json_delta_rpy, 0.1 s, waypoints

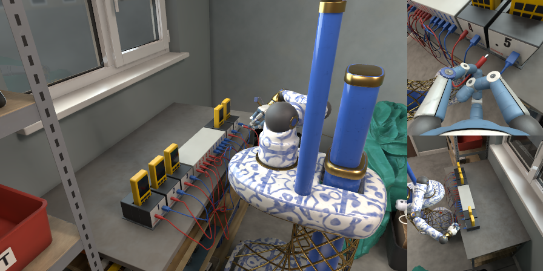R 302 -402 822, 53 65 -55, 26 -74 -62, 7, tips 0 -5 143, -18 -10 95, -3 9 145. Base. Camera -128 922 1501, 42 -78 -47, -89 -46 -4

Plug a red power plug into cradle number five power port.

{"arm": {"position": {"x": 15.6, "y": 0.3, "z": -3.4}, "rotation": {"roll": 0.2, "pitch": 0.2, "yaw": 0.3}, "grip": 0.07, "thumb": {"thumb_x": 0.0, "thumb_y": 11.2, "thumb_z": -7.6}, "index": {"index_x": 0.2, "index_y": 0.3, "index_z": 0.4}, "middle": {"middle_x": 7.6, "middle_y": -18.2, "middle_z": -9.3}}, "base": {"forward": -0.4, "left": 0.1, "turn_left": 0.0}}
